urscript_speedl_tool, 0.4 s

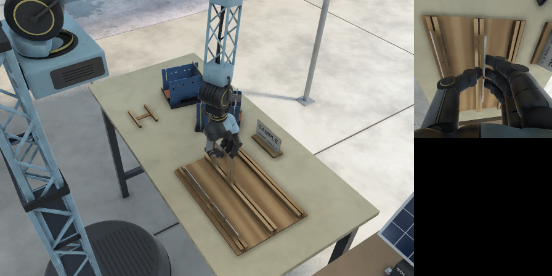R 58 965 985, 11 99 7, 86 -13 50, 0, tips 0 -12 174, 30 8 178, 0 8 177, -30 9 177. Camera 1940, 0 67 74, 100 0 0

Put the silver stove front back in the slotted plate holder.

speedl(in_tool([0.000, 0.000, -0.004, 0.00, 0.00, 0.00]), a=5)
rq_move(255)
set_thumb([0.000, -0.052, 0.024])
set_index([0.000, 0.032, 0.013])
set_middle([0.000, 0.032, 0.014])
set_ring([0.000, 0.033, 0.013])
